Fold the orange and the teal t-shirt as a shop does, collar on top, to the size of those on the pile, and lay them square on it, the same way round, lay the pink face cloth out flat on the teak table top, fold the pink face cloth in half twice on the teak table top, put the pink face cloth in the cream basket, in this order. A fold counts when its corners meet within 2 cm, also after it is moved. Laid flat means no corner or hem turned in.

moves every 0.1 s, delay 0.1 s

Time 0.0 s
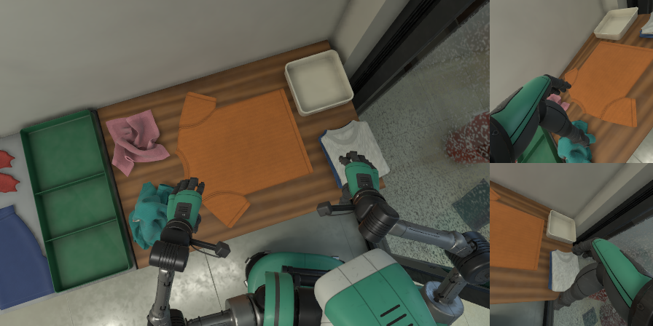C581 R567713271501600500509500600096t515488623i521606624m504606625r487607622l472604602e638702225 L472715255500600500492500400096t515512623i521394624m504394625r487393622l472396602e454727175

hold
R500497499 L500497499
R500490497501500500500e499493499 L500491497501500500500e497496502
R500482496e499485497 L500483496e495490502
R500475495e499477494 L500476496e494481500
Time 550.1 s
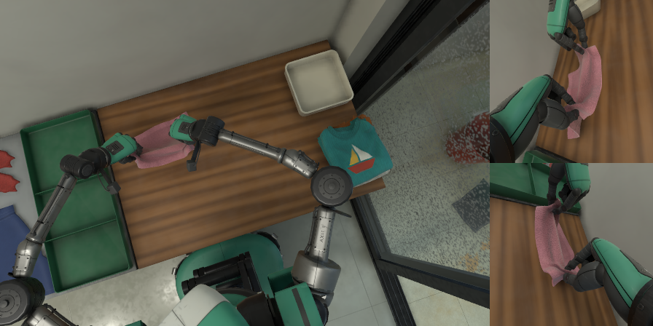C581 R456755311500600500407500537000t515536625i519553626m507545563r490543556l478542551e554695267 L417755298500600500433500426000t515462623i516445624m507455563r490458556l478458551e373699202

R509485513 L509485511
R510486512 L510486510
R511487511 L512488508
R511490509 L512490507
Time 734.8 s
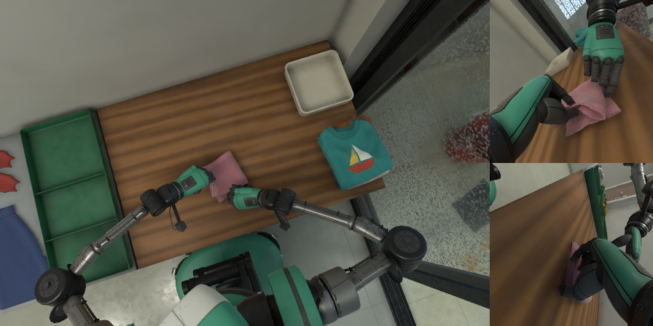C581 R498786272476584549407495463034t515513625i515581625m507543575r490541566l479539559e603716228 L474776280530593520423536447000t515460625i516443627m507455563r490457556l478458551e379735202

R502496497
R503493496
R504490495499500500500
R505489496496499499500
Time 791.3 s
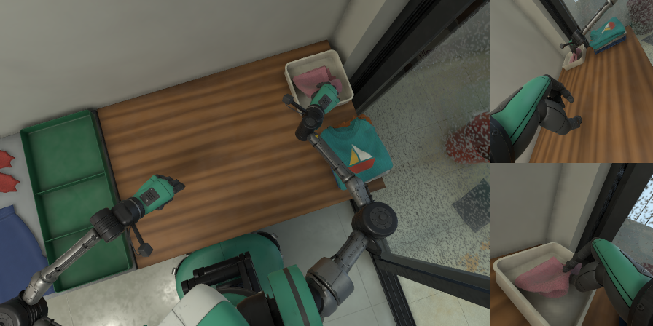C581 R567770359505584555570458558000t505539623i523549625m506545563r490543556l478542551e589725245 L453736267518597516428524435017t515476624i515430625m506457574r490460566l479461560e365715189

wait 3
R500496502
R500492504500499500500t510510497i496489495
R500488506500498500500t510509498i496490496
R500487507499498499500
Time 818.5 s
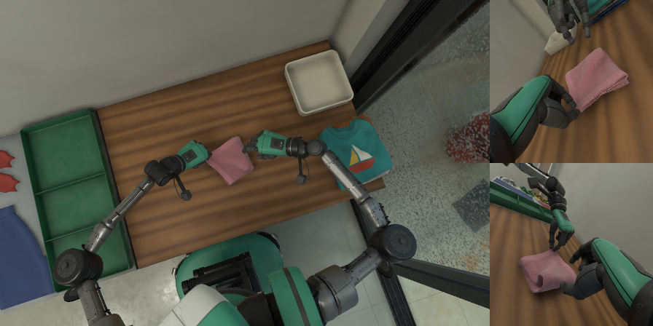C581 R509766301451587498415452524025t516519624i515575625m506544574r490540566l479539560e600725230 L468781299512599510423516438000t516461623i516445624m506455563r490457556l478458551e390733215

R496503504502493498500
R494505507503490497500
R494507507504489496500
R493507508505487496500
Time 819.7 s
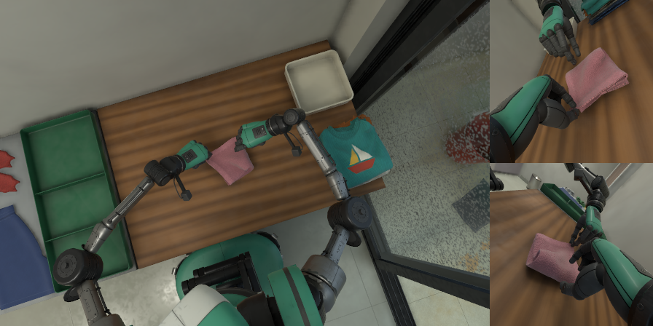C581 R502776309469595493411469467025t516519624i515575625m506544574r490540566l479539560e577738249 L468781299512599510423516438000t516461623i516445624m506455563r490457556l478458551e390733215

R496510504500492496500
R496509503499494496500
R497508502499495497500
R497508501499496498500
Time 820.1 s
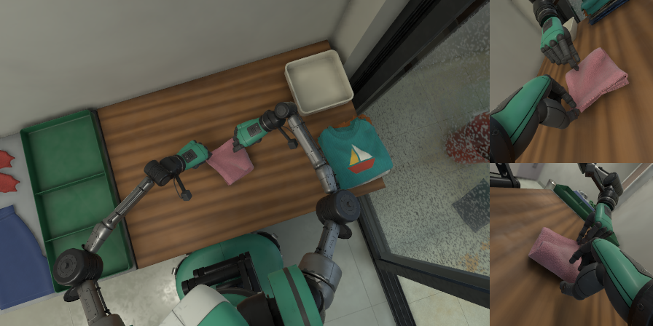C581 R501780310475596490414473457025t516519624i515575625m506544574r490540566l479540560e569738254 L468781299512599510423516438000t516461623i516445624m506455563r490457556l478458551e390733215

R498506501499497498500
hold
R499501500
R500500500
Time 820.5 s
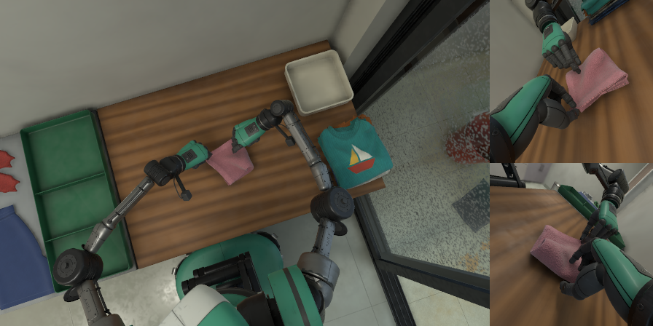C581 R500782310478597488415475454025t516519624i515575625m506544574r490540566l479540560e565738256 L468781299512599510423516438000t516461623i516445624m506455563r490457556l478458551e390733215

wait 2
R500502500
R500504500
R500506500
R500506500500500501500
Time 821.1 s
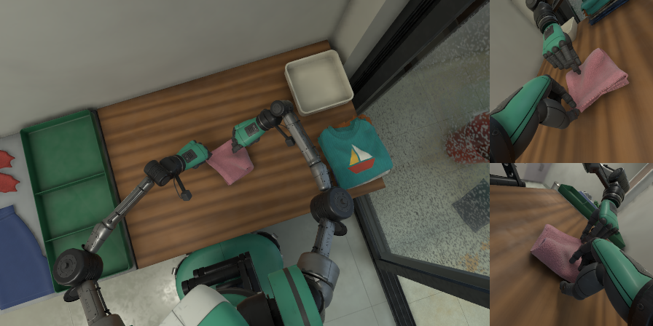C581 R500783310478597488415475454025t516519624i515575625m506544574r490540566l479540560e565738256 L468781299512599510423516438000t516461623i516445624m506455563r490457556l478458551e390733215

hold
Ri499499500
hold
hold
R499500499499500501500t499504500i500495500
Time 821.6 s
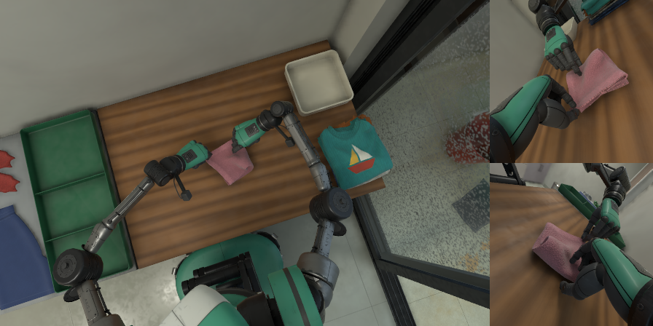C581 R500784310477596488415474454026t516519624i515575625m506544574r490540566l479540560e565739256 L468781299512599510423516438000t516461623i516445624m506455563r490457556l478458551e390733215

R498500499498500502500
R497500498498500503500t500504500i501495500
R497500498499500503500t500504500i500495500
R497500498499500503500i500495500
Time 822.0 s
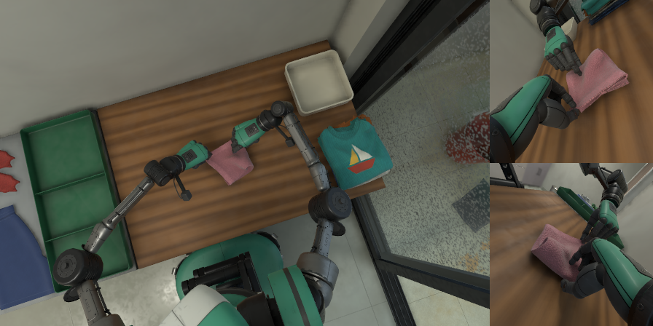C581 R499784310474595486416470454019t515523624i515571625m507544574r490540566l479540560e564740256 L468781299512599510423516438000t516461623i516445624m506455563r490457556l478458551e390733215

R497500499498500503500t500503500i500495500
R498500499497500504500t500503500i500495500
R498500499497500505500t500504500i500495500
R498501498497500506500t500504500i500495500
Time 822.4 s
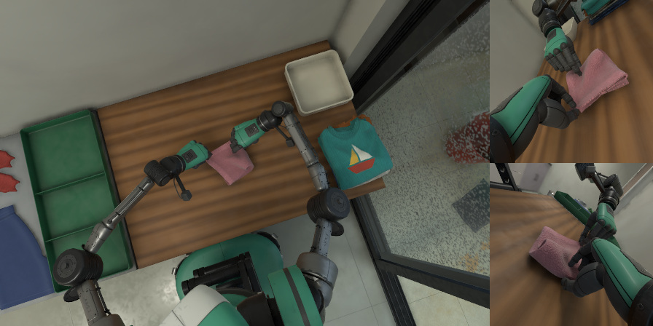C581 R498784309469594483418465455013t515526624i515566626m507544574r490540566l479540560e563741256 L468781299512599510423516438000t516461623i516445624m506455563r490457556l478458551e390733215

R498501498497500507500t500504500i501494500
R498501499497501506500t500504500i501494500
R498500499497500505500t500504500i501493500
Rt500504500i501492499
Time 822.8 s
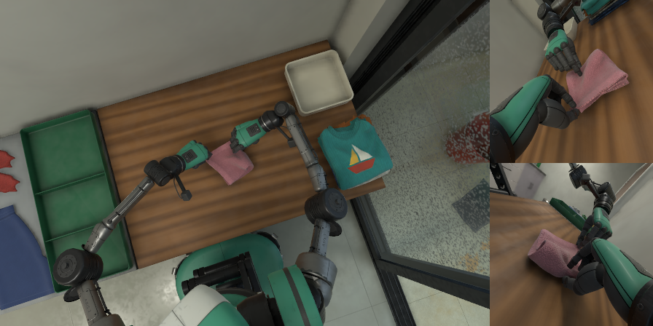C581 R497784309461590480421456457007t515530624i516561626m507544574r490540566l479540560e562742256 L468781299512599510423516438000t516461623i516445624m506455563r490457556l478458551e390733215

Rt500505500i501491499
Rt500506500i501491499
Rt500507500i500496499
R500501500t500506499i501492498
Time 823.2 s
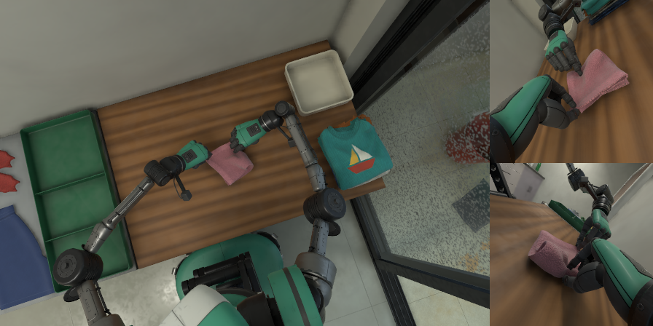C581 R497784309460589478422454457004t515531625i516557627m507544574r490540566l479540560e561742256 L468781299512599510423516438000t516461623i516445624m506455563r490457556l478458551e390733215

Rt501511497i502487496m500500499r500500498l500500499
Rt502514495i503482494m500500497r500500497l500500497
Rt501515495i503481494l501500497
Rm500500497r500500497 Lt500493498i501506498
Rm500500497r500500497l501501498 L499499499t500500499i500500499m500501503r500501502l501501502
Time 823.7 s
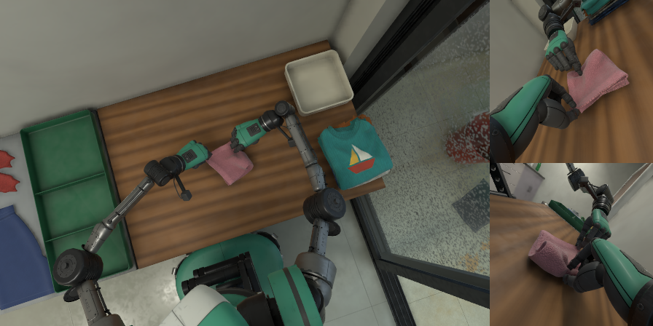C581 R497784309460589478422454457001t515533625i516556627m507544571r490540563l479540557e561742256 L468781299512599510424516438000t516461623i516445624m506455563r490457556l478458551e390733215

Rm500500497l501500498 L498499498t500510501i499491501m500501507r500502507l501502506
Rm500500497r500500497l500500498 L497499498t500514501i499487501r500502506
Rm500500497l500500498 L497499498t500513501i499488501
Rm500500497r500501497l500500498 L497498497m500500502r500500502l500500502
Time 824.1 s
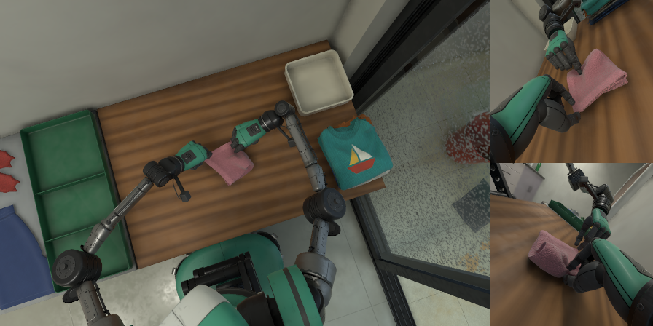C581 R497784309460589478422454458002t515533625i516555626m507544567r490540560l479540554e561742256 L467781299512599510424516438011t515471624i515435625m507456569r490459562l479461557e390733214

Rm500500497l500501498 L498496497m500500502r500500502l500500502e495495499
Rm500500497r500501498l500501498 L498494498m500500502r500500502
Rm500501498 L496492497m500500502r500500502l500500502
Rr499501499l500501499 L494489494m500500502r500500502
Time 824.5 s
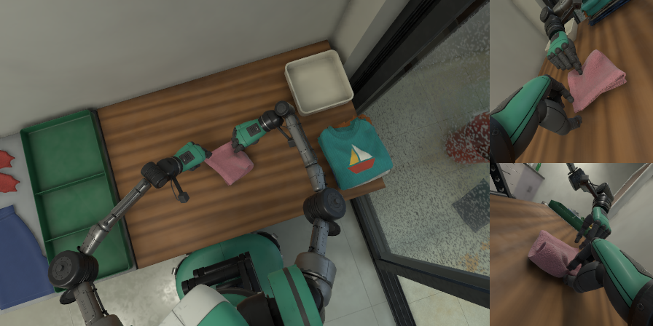C581 R497784309460589478422454458002t515533625i516555626m507544564r490541557l478541552e561743256 L466779298512599510424516438018t515476624i515430625m507456572r490459564l479461559e388732214

L489487490m500500502
Rr500501499 L484486485
Rr500501499 L477486479
L473486471
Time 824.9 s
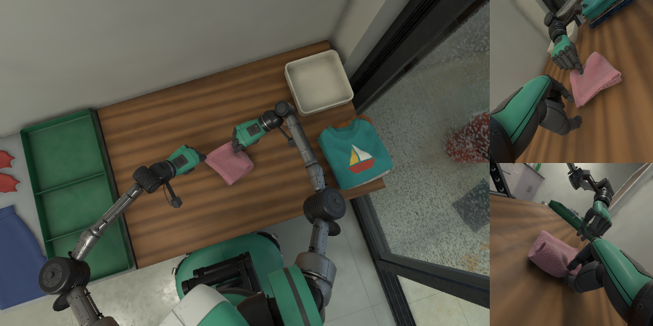C581 R497784309460589478422454458002t515533625i516555626m507545563r490542556l478542551e561743256 L461774293512599511424516438018t515476624i515430625m507457574r490459566l478461560e383730210

Rr500501499 L470487467
L470490465
L471493467e476490465
L476496472
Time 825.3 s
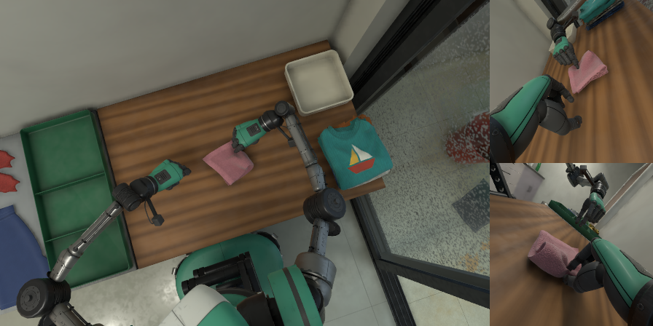C581 R497784309460589478422454458002t515533625i516555626m507545563r490543556l478542551e561743256 L449769280512599511424516437018t515476624i515430625m507457574r490459566l478461560e372728198

L482497479
L491499489
hold
hold
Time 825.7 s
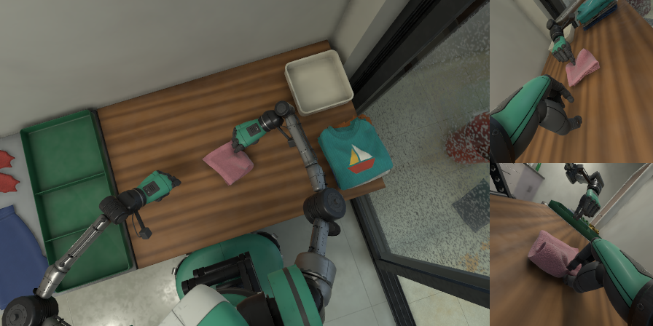C581 R497784309460589478422454457002t515533625i516555626m507545563r490543556l478542551e561743256 L443768273512599511424516438018t515476624i515430625m507457574r490459566l478461560e367725187

hold
R500498499
R500496499i503485495
R500494500t501514496
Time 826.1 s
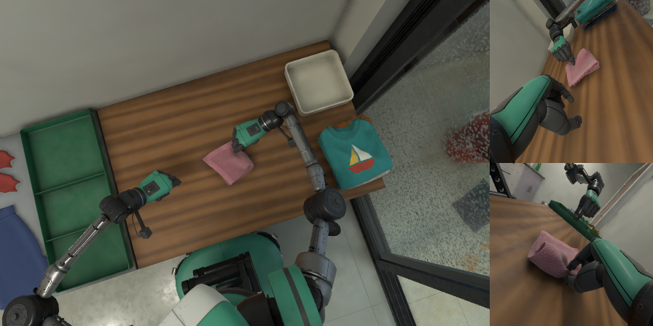C581 R497783309460589478422454457002t515533625i516554626m507545563r490543556l478542551e561743256 L443768273512599510424516438018t515476624i515430625m507457574r490459566l478461560e367725188

R499492500i502486495e504495501
R499490499
R499488499t500514496
R498487498i502488496
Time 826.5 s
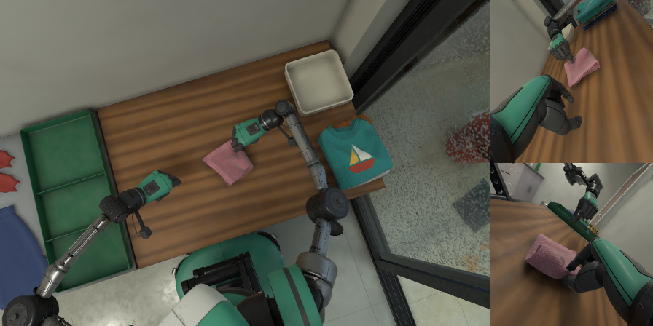C581 R496780308460589478422454457002t515532625i516553626m507545563r490543556l478542551e563741256 L443768273512599510423516438018t515476624i515430625m507457574r490459566l478461560e367725188

R497486498
R496485498t501514496
R495483498
R493482496499499501500
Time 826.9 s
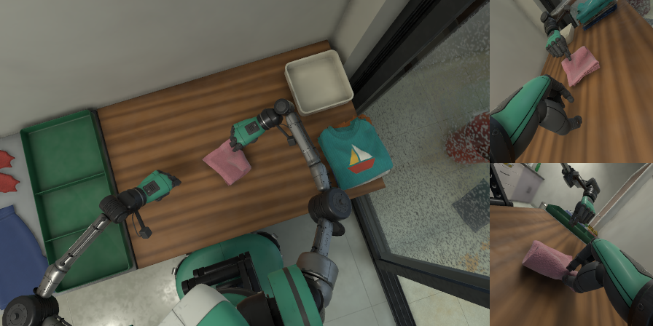C581 R495775308460589478422454457002t515532625i516553626m507545563r490543556l478542551e564740256 L443768273512599510423516438018t515476624i515430625m507457574r490459566l478461560e367725188

R491482494499498502500
R490481493499497502500
R489481492
R489481493499498501500
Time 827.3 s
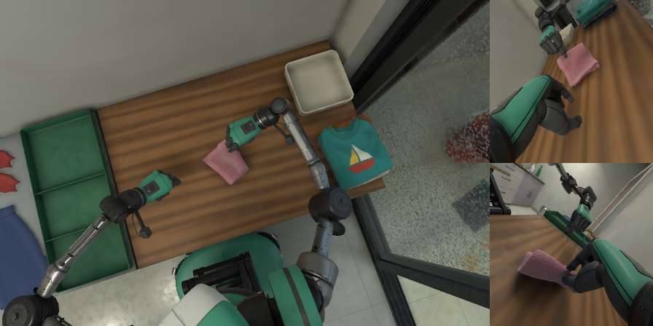C581 R492767305459588476424452456002t515532625i516553626m507545563r490543556l478542551e564739256 L443768273512599510423516438018t515476624i515430625m507457574r490459566l478461560e367725188

R490483493499498502500
R491483494
R492485495
R493486496
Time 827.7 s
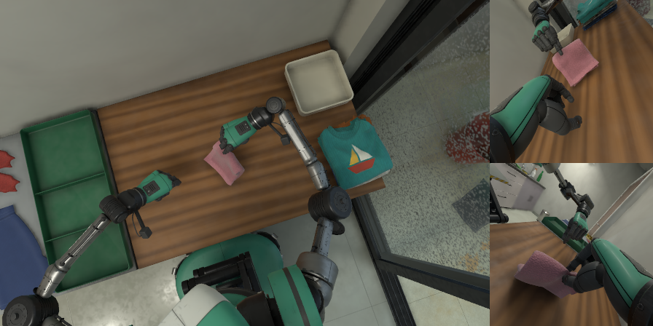C581 R488760303458587475426451455002t515532625i516553626m507545563r490543556l478542551e564739257 L443768273512599510423516438018t515476624i515430625m507457574r490459566l478461560e367725188

R494488496e502495502
R495489496
R496491497
R497492498
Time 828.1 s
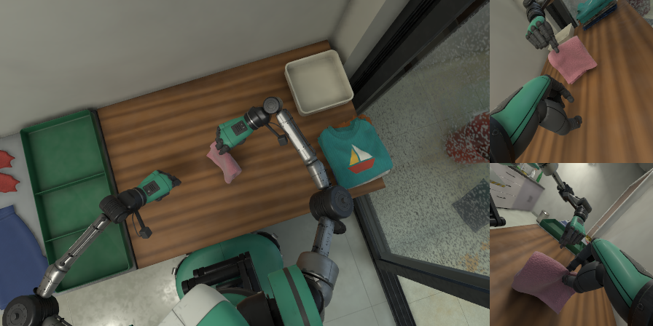C581 R485756301458587475426451455002t515532625i516553626m507545563r490543556l478542551e565737257 L443768273512599510423516438018t515476624i515430625m507457574r490459566l478461560e367725188

R497493498
hold
hold
hold
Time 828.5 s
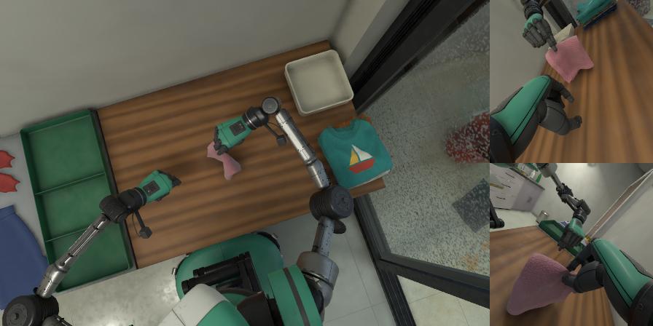C581 R484754300458587475426451455002t515532625i516553626m507545563r490543556l478542551e564737258 L443768273512599510423516438018t515476624i515430625m507457574r490459566l478461560e367725188

hold
hold
hold
hold
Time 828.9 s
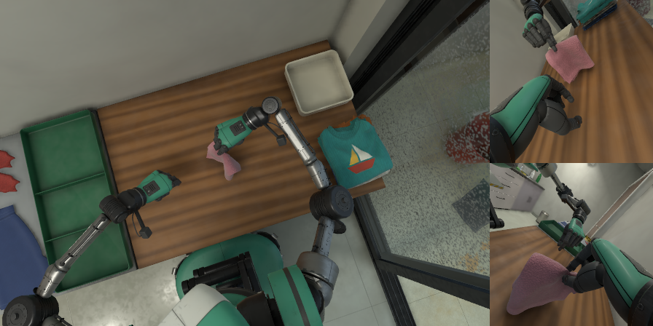C581 R484754300458587475426451455002t515532625i516553626m507545563r490543556l478542551e564737258 L443768273512599510423516438018t515476624i515430625m507457574r490459566l478461560e367725188

hold
hold
hold
hold
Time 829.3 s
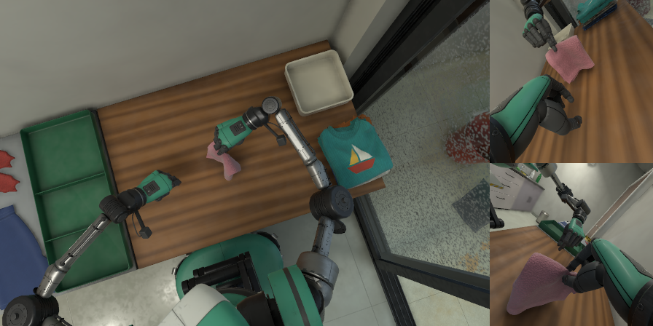C581 R484754300458587475426451455002t515532625i516553626m507545563r490543556l478542551e564737258 L443768273512599510423516438018t515476624i515430625m507457574r490459566l478461560e367725188

hold
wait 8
R497498497499501501500
R494497495499502503500
R492496493498504504500
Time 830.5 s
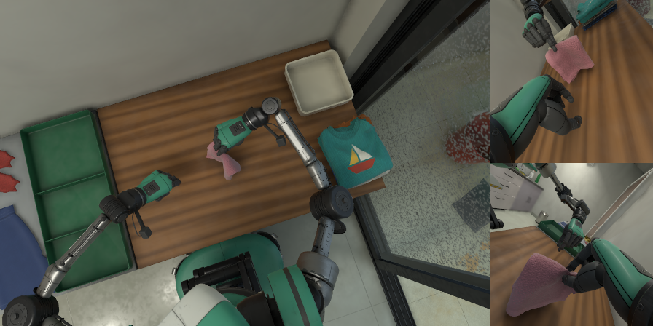C581 R483753300457586474426450456002t515532625i516553626m507545563r490543556l478542551e565737257 L443768273512599510423516438018t515476624i515430625m507457574r490459566l478461560e367725188

R492497492498505505500
R492497492497505506500
R492497492497505507500
R493498493497506507500
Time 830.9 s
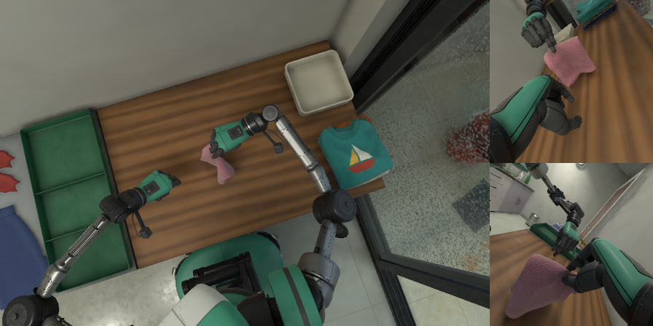C581 R480752297449582474427443462002t515532625i516553626m507545563r490543556l478542551e567740255 L443768273512599510423516438018t515476624i515430625m507457574r490459566l478461560e367725188

R494499494497507507500
R496499495496507508500
R498500496496507508500
R500502498497506507500
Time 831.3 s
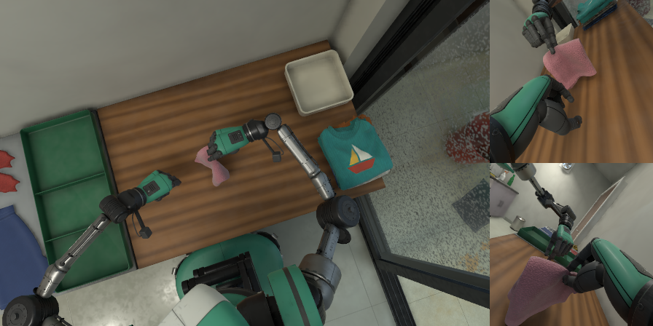C581 R477751295439575476430434472002t514532625i516553626m507545563r490543556l478542551e571743251 L443768273512599510423516438018t515476624i515430625m507457574r490459566l478461560e367725188

R502504500498504506500
R506507502498502504500
R509509503498501503500
R511510505
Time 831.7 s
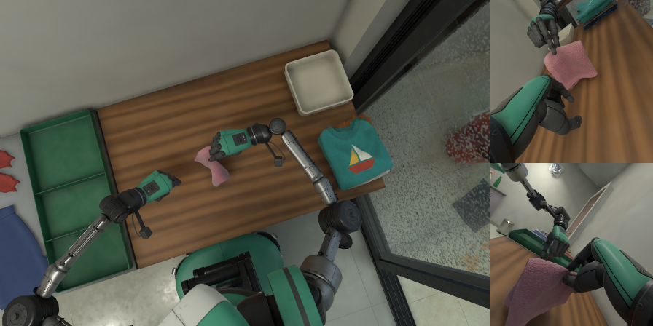C581 R479753295432570477434429477002t514532625i516553626m507545563r490543556l478542551e573746247 L443768273512599510424516438018t515476624i515430625m507457574r490459566l478461560e367725188

R513509506
R514507507501499499500e503496501
R516507507e503495502
R515507507501498499500e500495502
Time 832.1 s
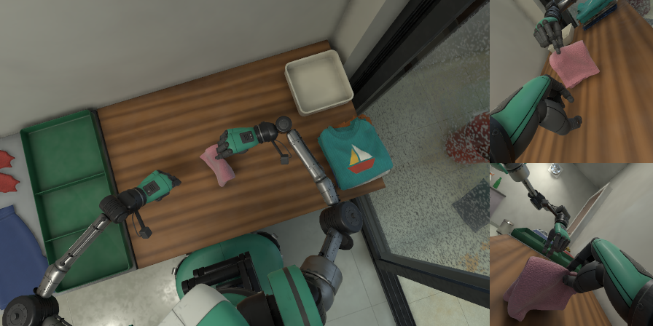C581 R484757298432570477434429477002t514532625i516553626m507545563r490543556l478542551e574747246 L443768273512599510423516438018t515476624i515430625m507457574r490459566l478461560e367725188

R514507507500498499500e498497503
R512506506500498498500
R511506506500498498500
R510505505501497498500
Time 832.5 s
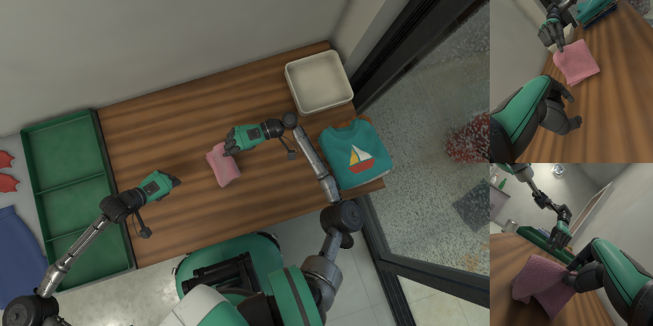C581 R489760300434571475433430475002t514532625i516553626m507545563r490543556l478542551e574745247 L443768273512599510423516438018t515476624i515430625m507457574r490459566l478461560e367725188

R509504505
R508504504500498499500
R507503503500499499500
R504502502
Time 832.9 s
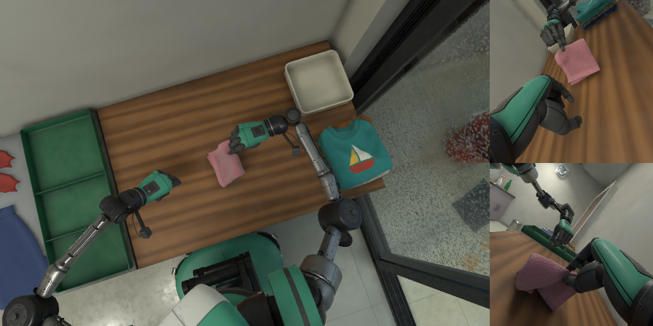C581 R493762302436572474433431473002t515532625i516553626m507545563r490543556l478542551e572745249 L443768273512599510423516438018t515476624i515430625m507457574r490459566l478461560e367725188

hold
hold
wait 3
R498496498501500499500
R495493496502500497500
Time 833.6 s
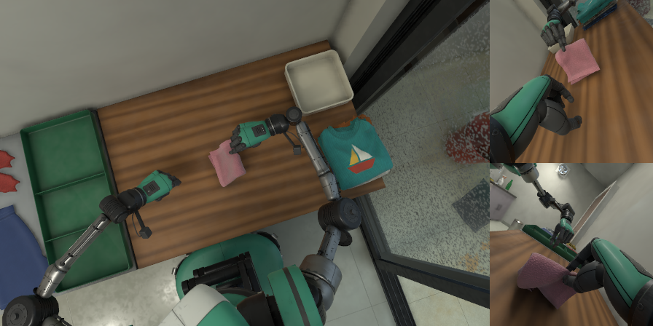C581 R494762303437573474432431473002t515532625i516553626m507545563r490543556l478542551e572744249 L443768273512599510423516438018t515476624i515430625m507457574r490459566l478461560e367725188

R493490496502500496500
R492489495502500495500
R491487496502500495500
R492486496502501494500i502489496
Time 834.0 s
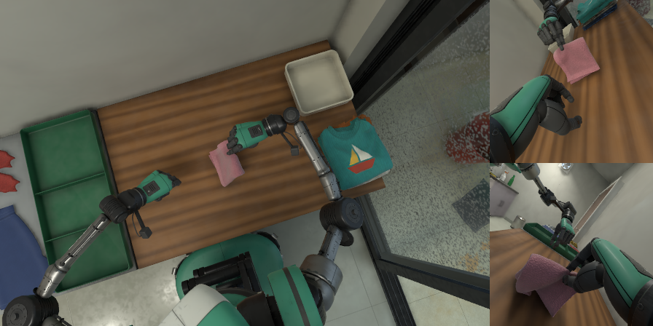C581 R491759301440577476429436471002t515532625i516552626m507545563r490543556l478542551e573743249 L443768273512599510423516438018t515476624i515430625m507457574r490459566l478461560e367725188

R493485497503501493500
R494484497504501492500
R495482498505501490500t501516496i502489496
R497480499506501488500
